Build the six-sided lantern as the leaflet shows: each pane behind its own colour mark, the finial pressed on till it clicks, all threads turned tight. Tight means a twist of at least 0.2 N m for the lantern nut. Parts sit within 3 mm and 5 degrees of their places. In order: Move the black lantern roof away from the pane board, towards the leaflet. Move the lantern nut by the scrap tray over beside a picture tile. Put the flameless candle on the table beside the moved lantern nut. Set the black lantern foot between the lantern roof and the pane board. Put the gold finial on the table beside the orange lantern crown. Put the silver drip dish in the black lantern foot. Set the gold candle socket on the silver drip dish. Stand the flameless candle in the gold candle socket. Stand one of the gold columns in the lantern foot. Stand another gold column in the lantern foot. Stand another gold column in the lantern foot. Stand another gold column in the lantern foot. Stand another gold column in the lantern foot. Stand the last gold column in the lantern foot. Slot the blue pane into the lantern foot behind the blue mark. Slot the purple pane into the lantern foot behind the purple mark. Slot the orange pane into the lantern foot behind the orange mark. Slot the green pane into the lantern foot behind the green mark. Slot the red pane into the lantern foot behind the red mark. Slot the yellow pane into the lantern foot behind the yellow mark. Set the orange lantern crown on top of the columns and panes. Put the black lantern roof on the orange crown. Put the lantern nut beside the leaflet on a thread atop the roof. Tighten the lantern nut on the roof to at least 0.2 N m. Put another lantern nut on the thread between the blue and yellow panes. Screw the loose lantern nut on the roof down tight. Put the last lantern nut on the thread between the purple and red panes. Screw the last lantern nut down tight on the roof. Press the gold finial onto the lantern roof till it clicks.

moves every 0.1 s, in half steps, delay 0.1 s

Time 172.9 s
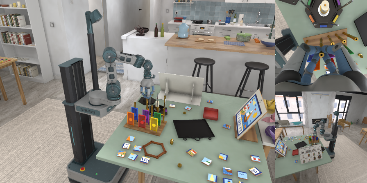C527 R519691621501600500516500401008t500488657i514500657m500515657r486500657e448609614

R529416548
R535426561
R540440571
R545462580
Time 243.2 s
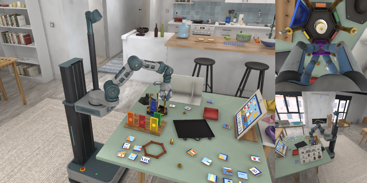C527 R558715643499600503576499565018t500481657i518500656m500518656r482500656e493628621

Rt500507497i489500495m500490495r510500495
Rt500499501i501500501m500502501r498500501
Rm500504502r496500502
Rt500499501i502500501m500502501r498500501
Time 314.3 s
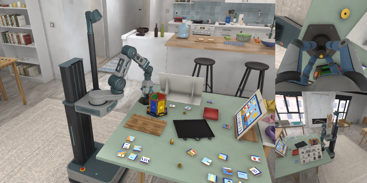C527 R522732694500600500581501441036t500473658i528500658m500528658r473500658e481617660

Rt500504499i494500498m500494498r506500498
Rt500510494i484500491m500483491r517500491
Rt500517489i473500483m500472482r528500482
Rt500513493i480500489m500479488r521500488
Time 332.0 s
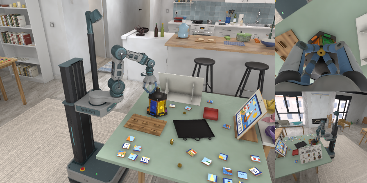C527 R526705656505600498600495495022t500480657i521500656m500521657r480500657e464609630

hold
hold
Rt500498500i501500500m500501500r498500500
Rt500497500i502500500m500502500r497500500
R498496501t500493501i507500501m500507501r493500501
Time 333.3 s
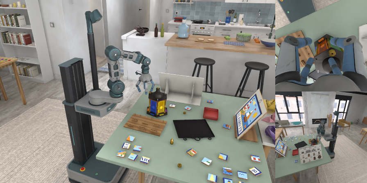C527 R513700651502600500599498511079t500451658i549500658m500549658r451500658e450609620

R472528490501492504500
R493530496
R517520501
R530508508
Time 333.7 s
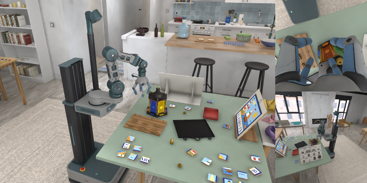C527 R508705649500600500599500516079t500451658i549500658m500549658r451500658e451609620

R514500519
R495500531r499500499
R495500545
R502500548m500508501
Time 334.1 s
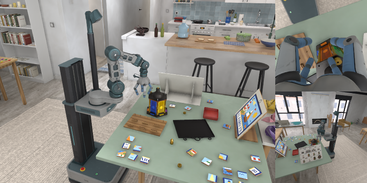C527 R510706653500600500599500514072t500451658i549500658m500542656r451500658e453609623

R492502528m500511502
R475502499m500513502
R481500464
R502498443m500501500
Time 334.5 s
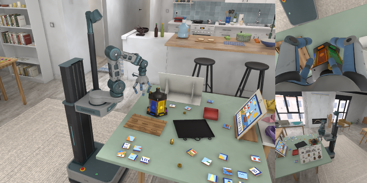C527 R507706656500600500599500516082t500451658i549500658m500552658r450500657e451609622

R525500457m500497500
R534500490
R516500518
R493500533
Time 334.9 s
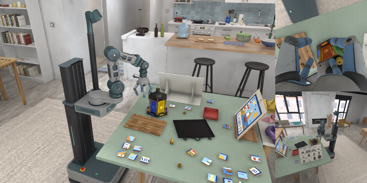C527 R512706650500600500599500515077t500451658i549500658m500547658r450500657e453609622

R491500547m500504500
R500500550m500507500
R492502530m500510501
R475502499m500512501
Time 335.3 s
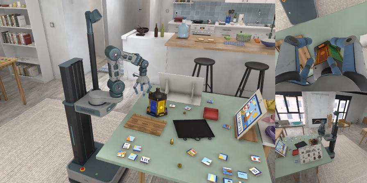C527 R510706658500600500599500515074t500451658i549500658m500544657r450500657e454609624

R478500463
R502500443m500501500
R525500459m500498500
R533500490m500497500
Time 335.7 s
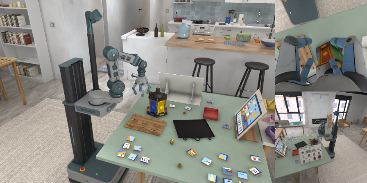C527 R508706650500600500599500516082t500451658i549500658m500552657r450500657e451609620

R516500518
R495500533
R493500546
R500500550m500507502
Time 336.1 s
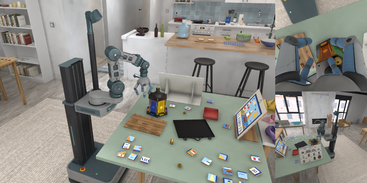C527 R510706652500600500599500514072t500451658i549500658m500542656r450500657e453609623

R490502530m500511502
R475502499m500512502
R478500463
R502500443m500500499
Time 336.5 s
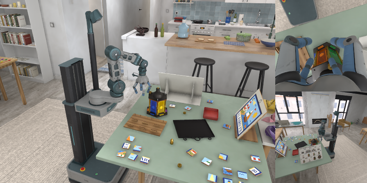C527 R507706656500600500599500516082t500451658i549500658m500552658r450500657e451609622

R525500459
R533500490m500497500
R516500518
R495500533
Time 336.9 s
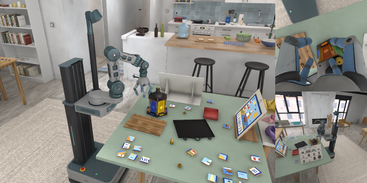C527 R511706650500600500599500515078t500451658i549500658m500548657r450500657e453609622

R493500546
R500500550m500507501
R490502530m500511501
R475502499m500512501
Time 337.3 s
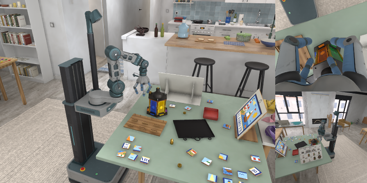C527 R510706658500600500599500515074t500451658i549500658m500544657r450500657e454609624

R478500463m500506501
R501500441m500500501
R525500459m500498500
R533500492
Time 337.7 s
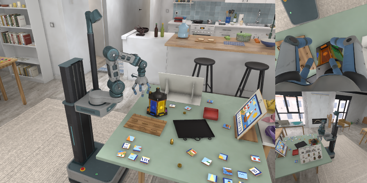C527 R508706650500600500599500516082t500451658i549500658m500552658r450500657e451609620

R516500520
R495500533m500501500
R493500546
R500500548m500508501
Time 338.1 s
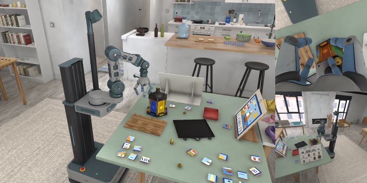C527 R510706653500600500599500515072t500451658i549500658m500542656r450500657e453609623

R492502528m500511502
R475502499m500512502
R479500465m500508501
R497498442m500501500
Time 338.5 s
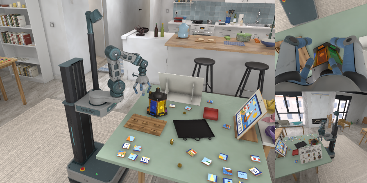C527 R507706656500600500599500516082t500451658i549500658m500552658r450500657e451609622

R507500454m500497500
Rm500496499
hold
hold
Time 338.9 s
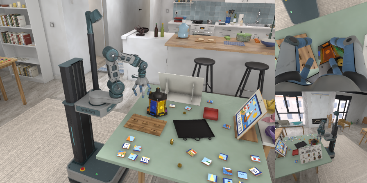C527 R508706649500600500599500516080t500451658i549500658m500550658r450500657e449609620

R520500502
R531500507
R518500520
R495498533
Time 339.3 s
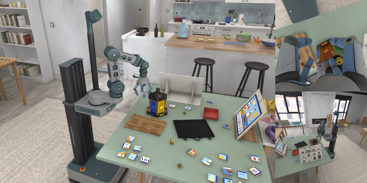C527 R511706650499600500599501515076t500451658i549500658m500546657r450500657e453609622

R493498546m500505501
R500500548m500508502
R491502526m500511502
R474502497m500512502
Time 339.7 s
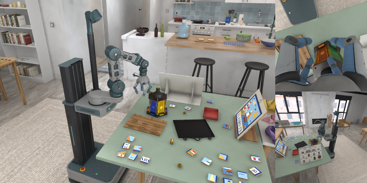C527 R510706658500600500599500516074t500451658i549500658m500544657r450500657e453609624

R479500465m500509501
R502500443m500501500
R525500459m500497500
R534500490m500496499
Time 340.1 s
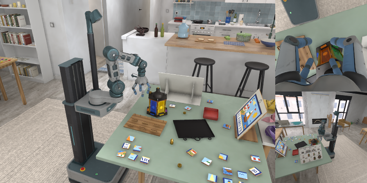C527 R508706650500600500599500516083t500451658i549500658m500553658r450500657e451609620

R516500518
R493500533
R491500547
R500500548m500507501
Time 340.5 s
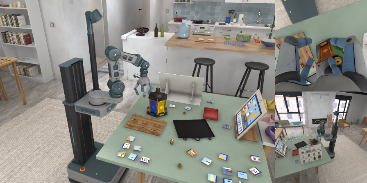C527 R510706652500600500599500514073t500451658i549500658m500543656r450500657e453609623

R492502528m500510502
R475502499m500512502
R479500465
R502498443m500501500
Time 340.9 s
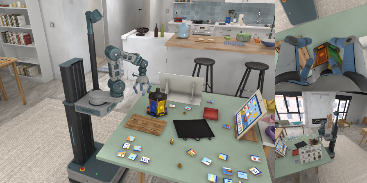C527 R507706656500600500599500516081t500451658i549500658m500552658r450500657e451609622

R525500457m500497500
R533500490
R516500520
R493500533
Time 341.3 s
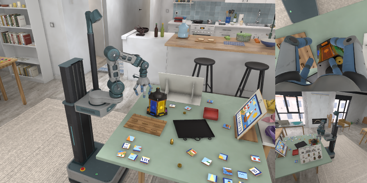C527 R512706650500600500599500515078t500451658i549500658m500548658r450500657e453609622

R492500544m500504500
R500500548m500507501
R490502530m500510501
R475502499m500512502
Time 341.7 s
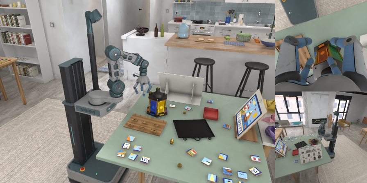C527 R510706658500600500599500516074t500451658i549500658m500544657r450500657e453609624

R480500462m500506501
R501500441m500500499
R525500459m500498500
R533500492m500498500
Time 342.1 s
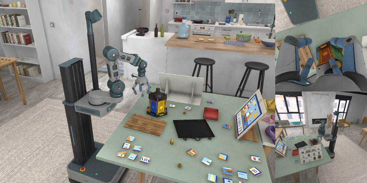C527 R508706650500600500599500516081t500451658i549500658m500551658r450500657e451609621

R516500520
R493500533
R490500545m500504500
R500500548m500507501
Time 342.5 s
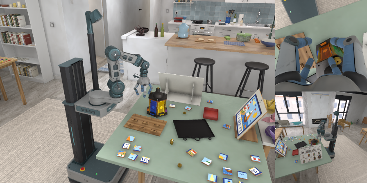C527 R510706653500600500599500515073t500451658i549500658m500543657r450500657e453609623

R492502530m500510501
R475502499m500511502
R478500463e478502469
R501498441m500501500
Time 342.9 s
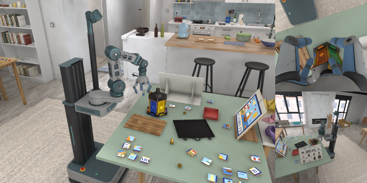C527 R507706656500600500599500516081t500451658i549500658m500551658r450500657e451609621

R525500459m500498500
R533500492
R516500518
R493500533
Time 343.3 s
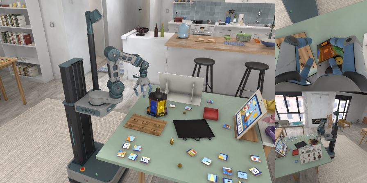C527 R511706650500600500599500515078t500451658i549500658m500548658r450500657e453609621

R493500546m500503500
R500500548m500506500
R492502528m500510501
R475502499m500511501
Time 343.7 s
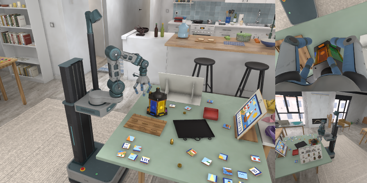C527 R510706658500600500599500516074t500451658i549500658m500544657r450500657e454609624

R479500465m500506501
R502498443m500500501
R525500457m500498500
R533500490
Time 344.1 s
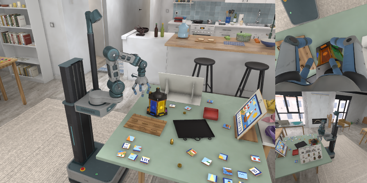C527 R508706650500600500599500516081t500451658i549500658m500551658r450500657e451609620

R514500519
R493500533
R493500546
R502502548m500506501
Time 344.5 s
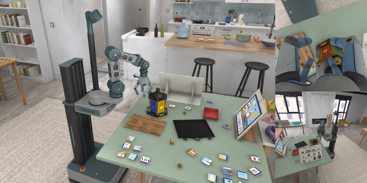C527 R510705653500600500599500515073t500451658i549500658m500543656r450500657e453609623

R492502528m500509502
R475502499m500511502
R478500463
R502498443m500501500
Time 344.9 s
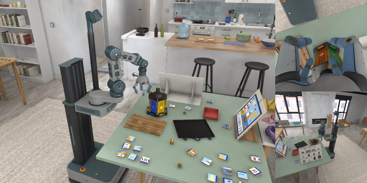C527 R507706656500600500599500516081t500451658i549500658m500551658r450500657e451609621

R525500459m500498500
R533500490
R514500519
R493500533
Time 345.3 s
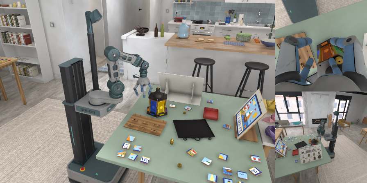C527 R512706650500600500599500515078t500451658i549500658m500548658r450500657e453609621

R493500546m500503500
R500502548m500507500
R490502528m500510501
R475502499m500511501
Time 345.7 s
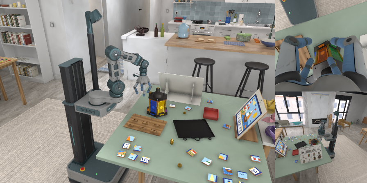C527 R510706658500600500599500515074t500451658i549500658m500544657r450500657e454609624

R480500462m500505501
R502498443m500499500
R523500460
R533500490
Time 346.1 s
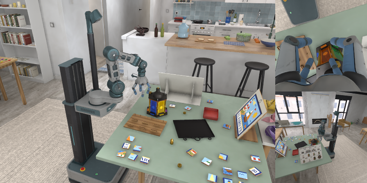C527 R508706650500600500599500516081t500451658i549500658m500551658r450500657e451609620

R516500518
R495500533
R492500544
R500500548m500507501
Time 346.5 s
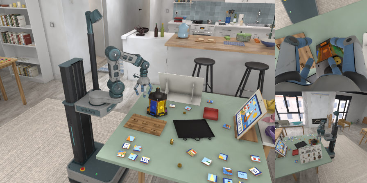C527 R510706653500600500599500515073t500451658i549500658m500543656r450500657e453609623

R490502528m500510502
R475502499m500511502
R478500463m500505501
R497498442m500500499
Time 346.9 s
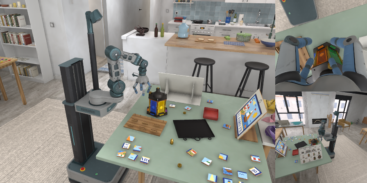C527 R507706656500600500599500516081t500451658i549500658m500551658r450500657e451609621

R506500457m500498500
R504500484m500498500
Rm500499500
hold
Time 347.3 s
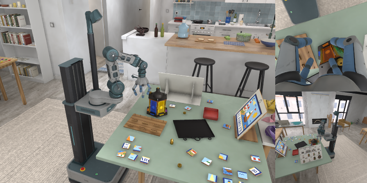C527 R508706649500600500599500516080t500451658i549500658m500550658r450500657e450609619

R504500499
R518500503
R531500507
R516500518
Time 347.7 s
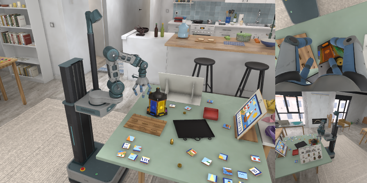C527 R510706649500600500599500516080t500451658i549500658m500550658r450500657e453609621

R495500531
R493500546
R502500548m500507501
R491502526m500511502
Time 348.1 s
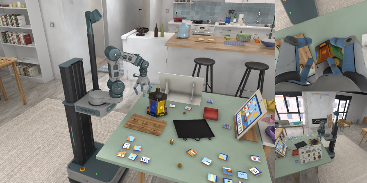C527 R510705656500600500599500515072t500451658i549500658m500542656r450500657e454609624

R475502499500498500500m500512502
R478500463
R501498441m500500499
R525500457m500497499
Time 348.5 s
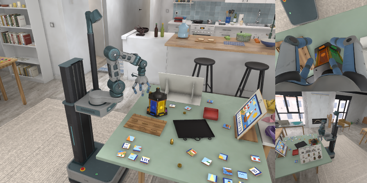C527 R507706653500600500599500516083t500451658i549500658m500553658r450500657e450609620

R533500492
R515500521m500498500
R493500533
R492500544
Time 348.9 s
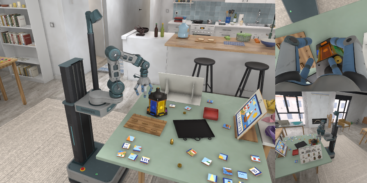C527 R511706651500600500599500515075t500451658i549500658m500545657r450500657e453609622

R501500546m500507501
R492502528m500509502
R475502499m500511502
R479500465m500506501
